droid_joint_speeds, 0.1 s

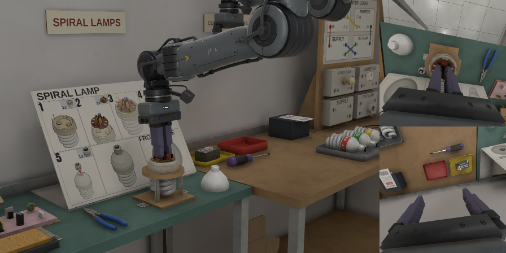R joints 33 -4 5 72 -22 -106 19, 603 -218 339, 0 0 -100, 0 100 0, 94. L joints 0 0 -1 82 4 -88 -4, 402 248 121, -11 0 -99, 0 100 0, 14. Torso joints 786. Base. Camera -459 988 415, 70 -68 -20, -70 -72 0

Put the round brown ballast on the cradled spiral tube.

[0.01, 0.00, 0.00, 0.00, 0.00, 0.00, 0.00, 0.00, 0.03, -0.01, -0.02, -0.06, 0.01, 0.03, 0.01, 0.90, 0.000, 0.000, 0.000, 0.00]
